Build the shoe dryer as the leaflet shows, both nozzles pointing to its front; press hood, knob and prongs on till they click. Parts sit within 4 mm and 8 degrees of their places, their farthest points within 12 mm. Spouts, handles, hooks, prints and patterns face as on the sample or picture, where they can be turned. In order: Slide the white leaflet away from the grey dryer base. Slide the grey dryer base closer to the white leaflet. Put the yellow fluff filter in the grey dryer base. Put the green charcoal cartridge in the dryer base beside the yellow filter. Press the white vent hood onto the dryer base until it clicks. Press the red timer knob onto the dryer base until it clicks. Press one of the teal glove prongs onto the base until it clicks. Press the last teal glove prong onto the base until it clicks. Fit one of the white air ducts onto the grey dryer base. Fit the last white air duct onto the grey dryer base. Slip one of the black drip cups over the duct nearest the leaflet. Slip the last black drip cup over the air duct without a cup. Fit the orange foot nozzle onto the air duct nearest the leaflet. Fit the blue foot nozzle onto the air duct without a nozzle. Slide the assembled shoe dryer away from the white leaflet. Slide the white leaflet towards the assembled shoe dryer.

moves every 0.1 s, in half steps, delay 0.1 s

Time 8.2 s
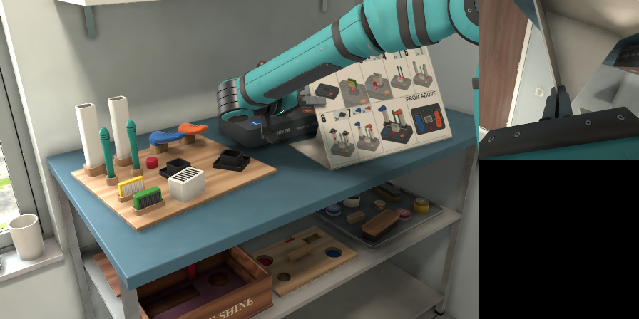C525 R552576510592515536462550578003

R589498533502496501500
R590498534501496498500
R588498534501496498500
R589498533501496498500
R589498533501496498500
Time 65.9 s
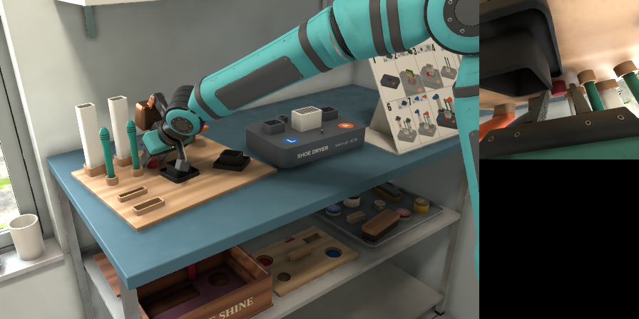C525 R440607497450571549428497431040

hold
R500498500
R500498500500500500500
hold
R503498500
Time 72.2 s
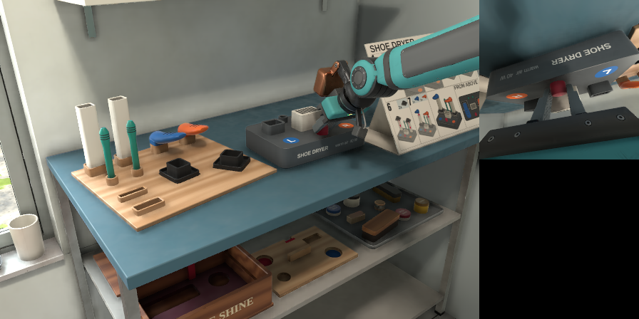C525 R549594512466571562411496455029

hold
R501502498498500499512
hold
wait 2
R501490498
R500480500502500496500
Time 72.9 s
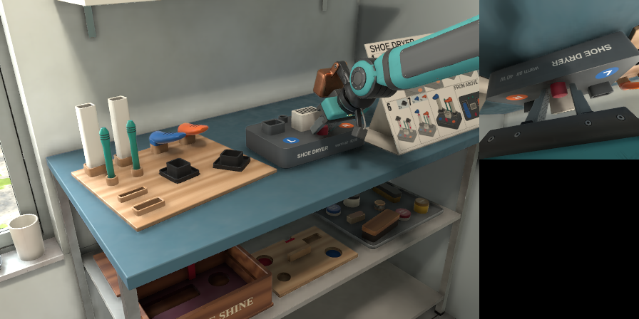C525 R549595512466571561411496455041

R500468500503500495500
R500462500504500493500
R500464500
R500470500
R501482498503500499471
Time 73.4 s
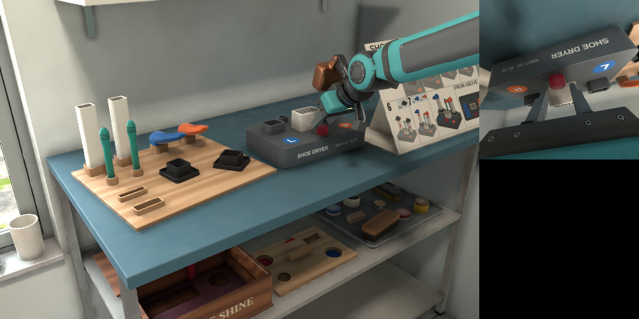C525 R549590512468571562411500455041

R501492498
R501502498
R501508498500500500500
R501514498
R500518500498500499500
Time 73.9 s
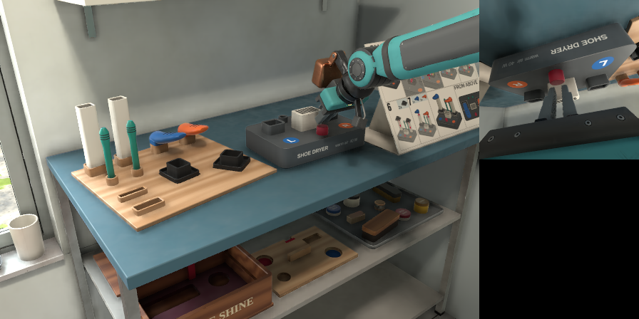C525 R549589512468571563411500455012

R499524502496500498500
R497528505495500497500
R497534505
R496540507493500496500
R496542507
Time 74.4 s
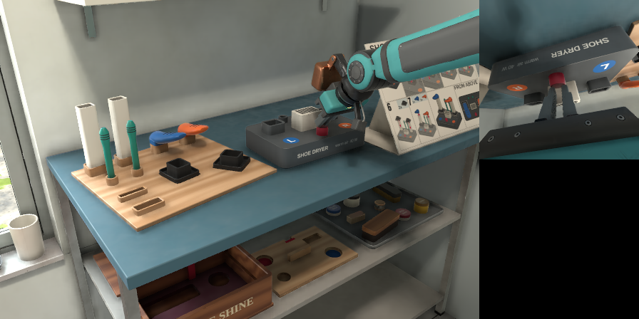C525 R549591512469572562411500455012

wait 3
R498522504496500498500
R501500498500500500500
R497468489
R485438477502496501500
R450418461502490501500
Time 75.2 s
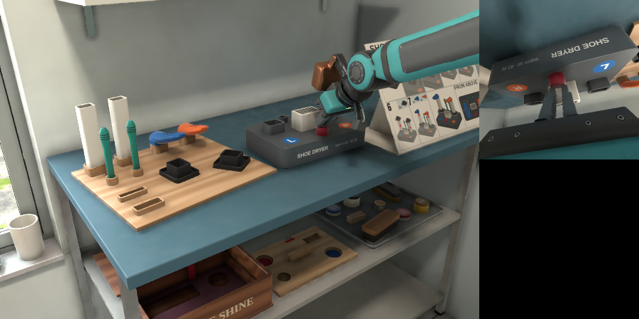C525 R549591512468571562411500455012

R415420447502484501500
R379438443500480500500
R360456443500478500531
R351468442499476502500
R347476442499476502500
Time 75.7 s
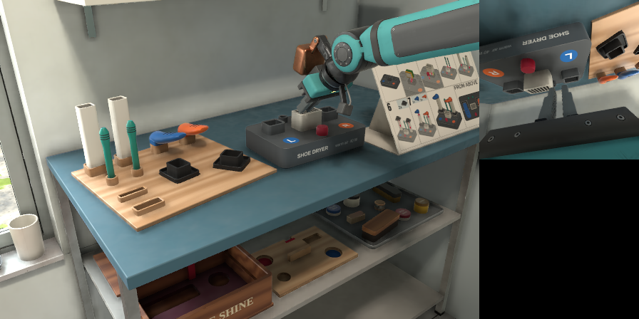C525 R533578504463571560415501447013

R346480443499476502500
R346482444499474502500
R344482444499474502500
R345484444499474502500
R346484443502474501500
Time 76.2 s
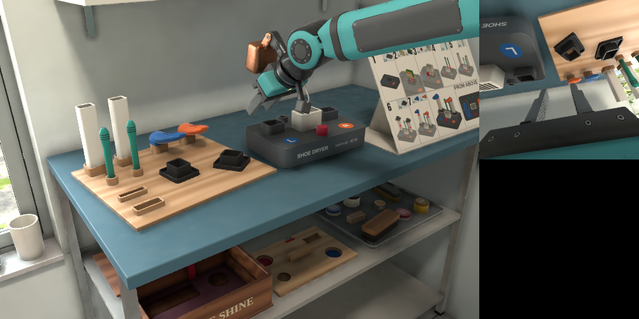C525 R502574493454571552425500433043

R346484442501474501500
R345486443501474501500
R344484444500474503500
R346486444499474501500
R346488444498474501500
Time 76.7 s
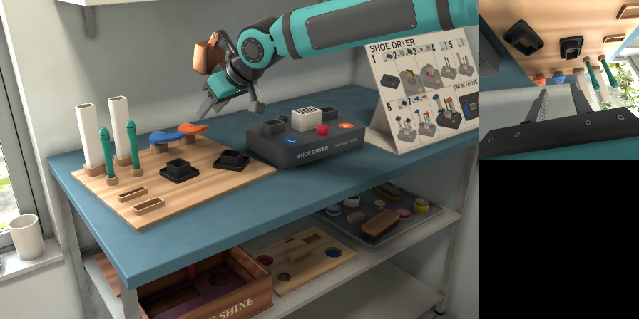C525 R473571482446571545437501422043

R346490445498474501500
R345494450500476503500
R347500457499476503500
R354506465501478502500
R377514478501482502500
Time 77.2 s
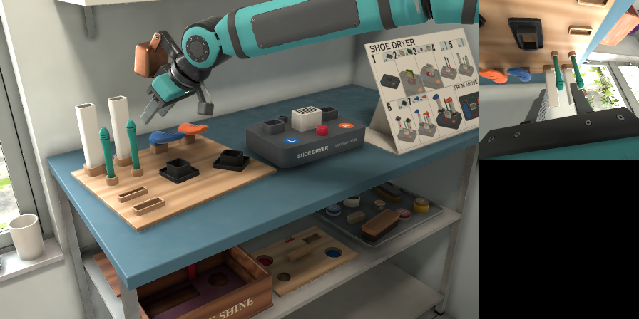C525 R446570474440571536449500414043

R401522491
R435522500499492503500
R460520505
R480510505
hold
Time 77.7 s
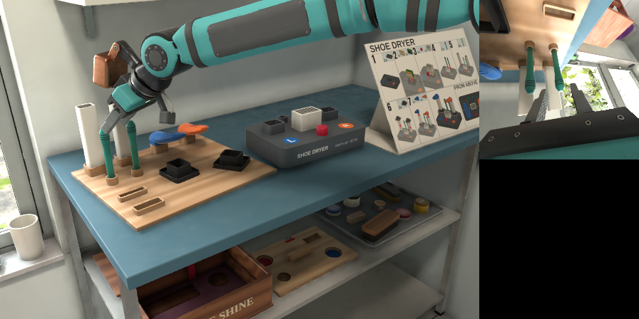C525 R428574471437571531456500410043

R499500503
hold
hold
hold
hold
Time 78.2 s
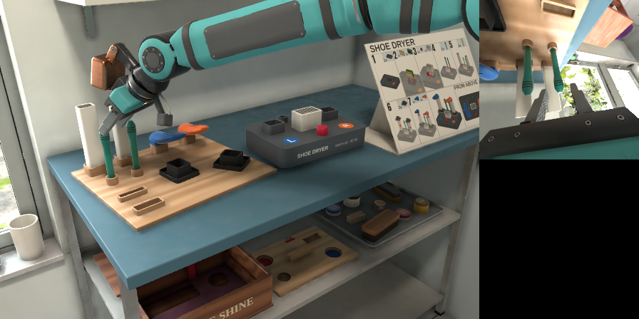C525 R426575472436571531457500410043

hold
hold
R504496500
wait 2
R490510507500502500500
R477524513
R465538519
R460542519
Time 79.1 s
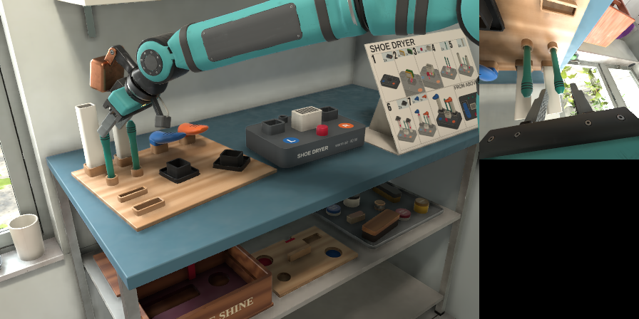C525 R424578474437571531456500410043

R469532515
R480522510
R490510507
R497504504501500502460
R499502503500500500460
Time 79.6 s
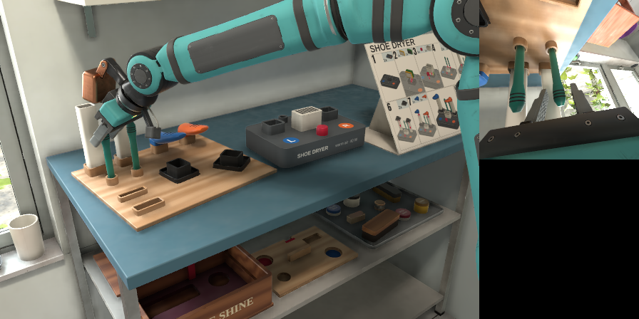C525 R419583476437571531456500410028

R498500501500500500471
hold
R500500500
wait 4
R502484499
R502466499
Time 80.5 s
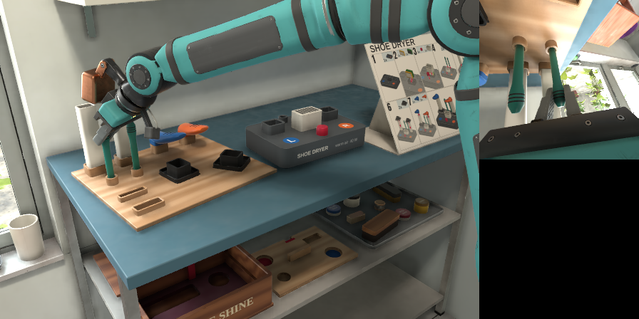C525 R419583476437571531456500410019

R508440498500502500500
R522422494
R555418489498506496500
R590424488497512495500
R621438504497516495500
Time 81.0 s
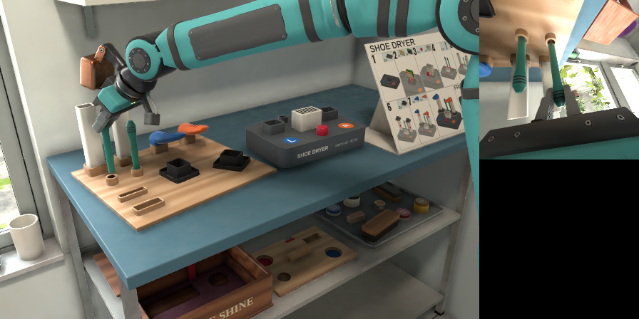C525 R423573475438572532454500411019

R636452523498520496500
R639464549499520498500
R638472565500520500500
R633476577500520500500
R631478584501520502500
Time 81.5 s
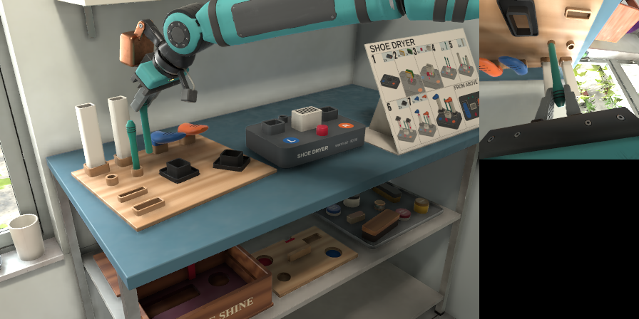C525 R445565480443573537445500416019

R629480588503522501500
R628480590504522502500
R627482592504522502500
R627482592503522503500
R628482593503522503500
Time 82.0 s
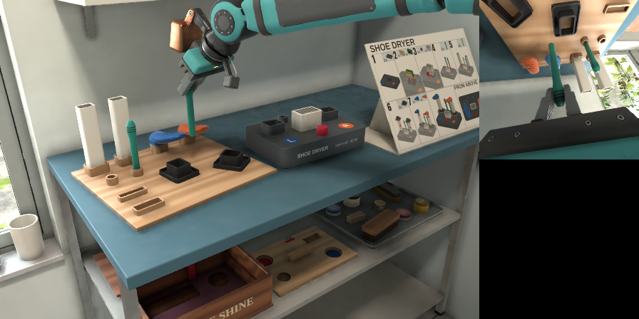C525 R468562496447572546434500424019

R628482592501522501500
R627482591503522500500
R626482592503522500500
R628482591503522500500
R628482591503522500500
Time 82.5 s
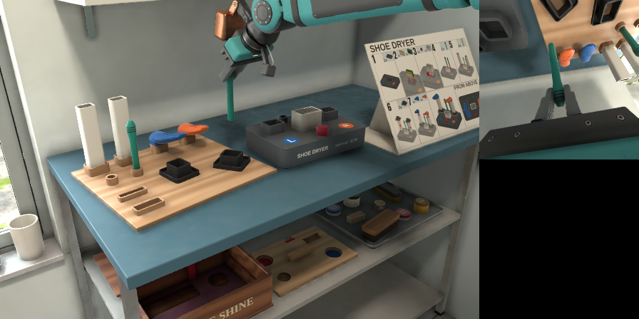C525 R492559514453571553425500434019

R631484590501522498500
R631488589501522498500
R631492589500524500500
R629496588500524500500
R623506583500522500500
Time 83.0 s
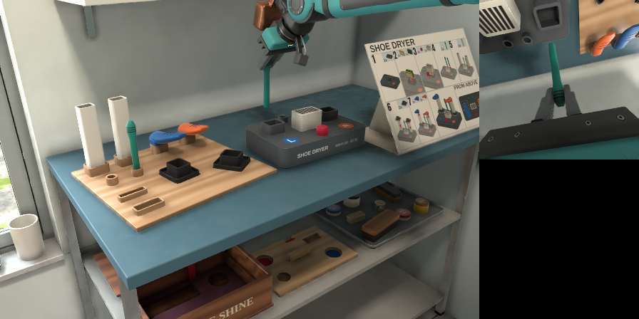C525 R519557533462570560415500447019

R611518575501520498500
R586532556501516498500
R560542537
R533540519
R516532508
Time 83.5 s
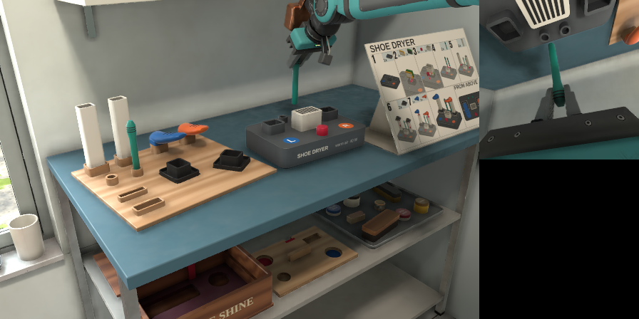C525 R536560544468570564410500456019

R505518503500502500500
hold
hold
hold
hold
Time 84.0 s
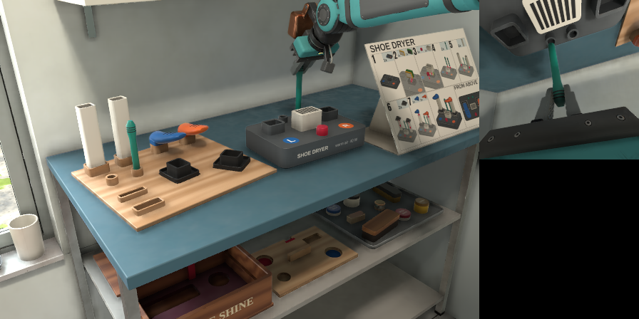C525 R537565546469570564410500457019

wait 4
R500498496
hold
hold
R499496497
hold
hold
R500502496
R500506496
R502510496
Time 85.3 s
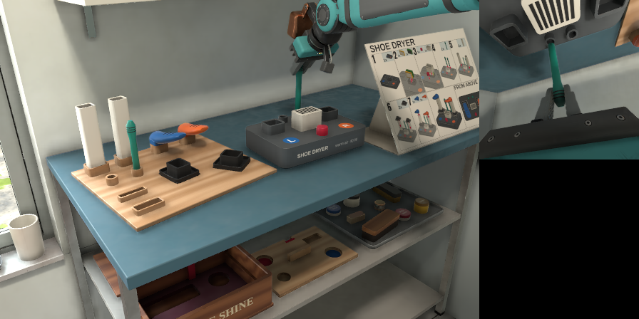C525 R537565545469570564410500457019

R502512496501500498500
R501518498
R501520498
R501522498500500500500
R501518498
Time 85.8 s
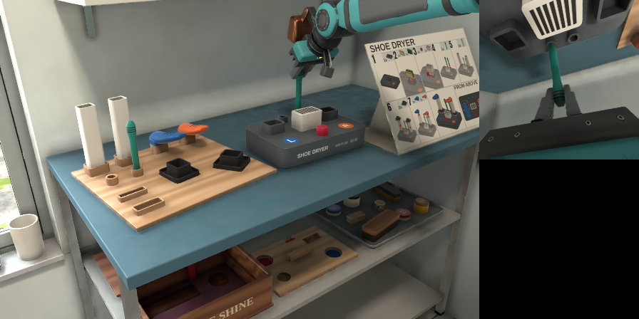C525 R537569545470571564410501457019

R501512498
hold
hold
hold
R501502498500500500513
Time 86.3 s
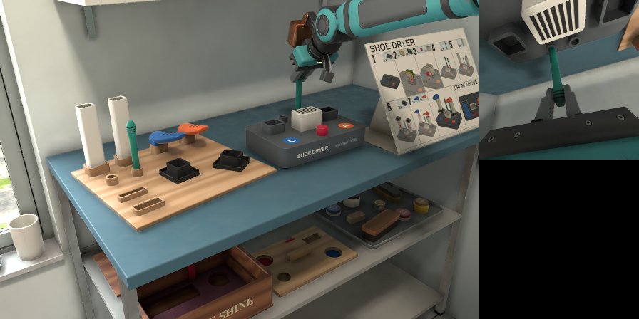C525 R537570545470570564410500457019

hold
hold
hold
R499488497
R500476496
R502462496
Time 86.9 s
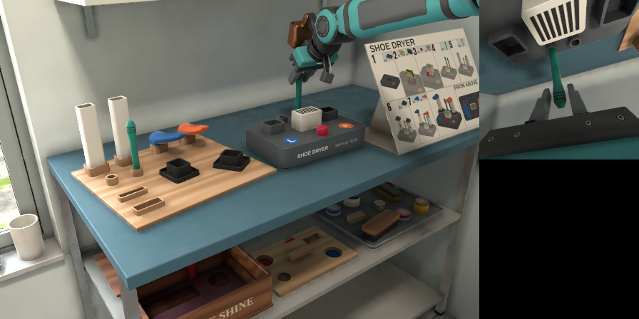C525 R537571545470570564410500457032

R503452495
R503448495
R503446495
R503454495
R502464496
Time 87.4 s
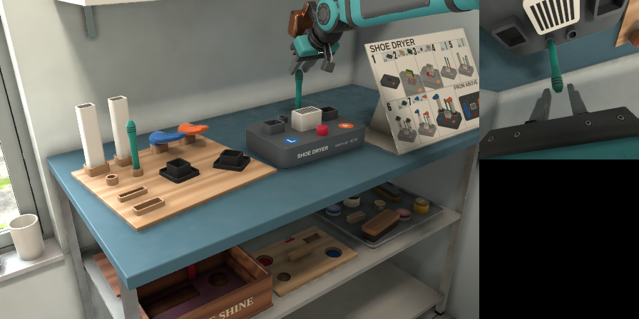C525 R537563545470571564410500457032

R502478496500500500467
R501492498
R501500498
R501508498
R501514498
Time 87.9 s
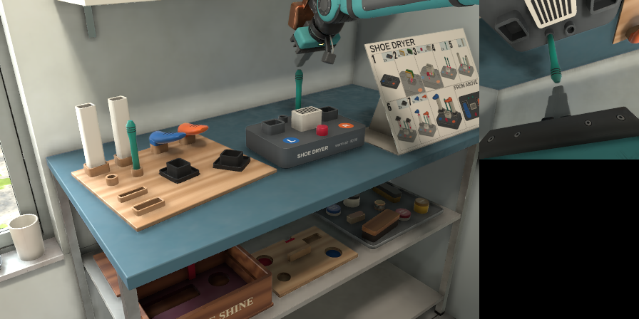C525 R538559544470571564410500457000

R500520500498500499500
R497524501496500498500
R496528503495500497500
R496536505
R497542505493500497500
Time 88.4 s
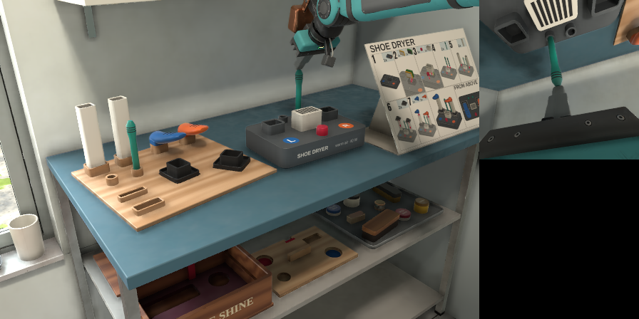C525 R538561544470571564410500457000

R497544507
hold
R497542507
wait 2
R499522502496500498500
R499500497498500499500
R494470484500498500500
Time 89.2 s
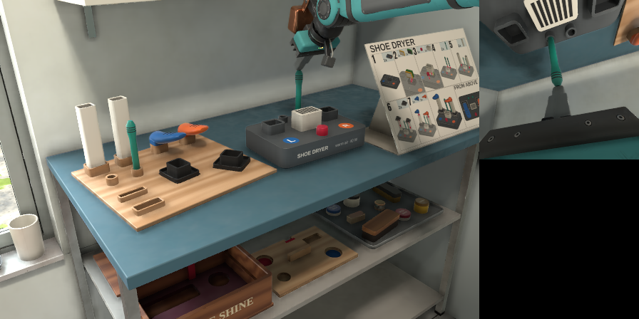C525 R538561544470571564410500457000

R484442468500496500500
R451432444499490502500
R418440421500484500500
R388468411498478499500
R371492410498474499540
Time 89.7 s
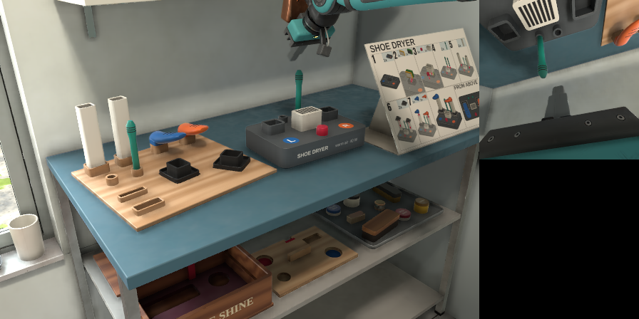C525 R528553535466571562413501451000

R365506409498474499540
R364512409497474501540
R363518409497474501520
R364520408497474501500
R364524409499474502500
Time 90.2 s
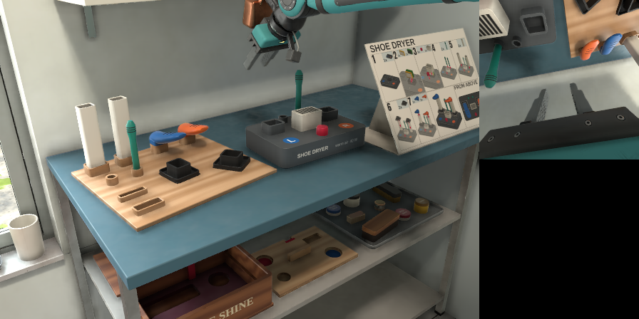C525 R502555519457572555422500438043

R364526407500474500500
R363528408500474500500
R365528407500474500500
R366528409500474503500
R367530409500474503500
